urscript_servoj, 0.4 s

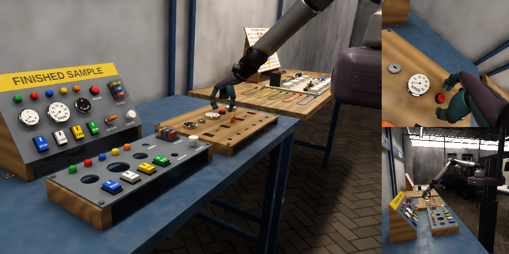R joints 58 77 33 74 -15 10 -42, 594 -316 27, 0 0 -100, 100 0 0, 50, tips 15 15 124, 24 79 125, 6 79 125, -10 40 66, -21 39 59. Torso joints 866. Base. Camera 58 682 335, 53 -78 -33, -82 -57 4
servoj([1.0196, 1.3418, 0.5846, 1.2839, -0.2648, 0.1682, -0.7316])
rq_move(123)
set_thumb([0.015, 0.015, 0.124])
set_index([0.024, 0.079, 0.125])
set_middle([0.006, 0.079, 0.125])
set_ring([-0.010, 0.040, 0.066])
set_little([-0.021, 0.039, 0.059])
set_torso([0.866])
set_base([0.000, 0.000, 0.0000])

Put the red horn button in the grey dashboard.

servoj([1.0299, 1.3768, 0.5970, 1.2700, -0.2766, 0.1548, -0.7514])
rq_move(124)
set_little([-0.022, 0.039, 0.059])
set_base([0.000, 0.000, -0.0001])
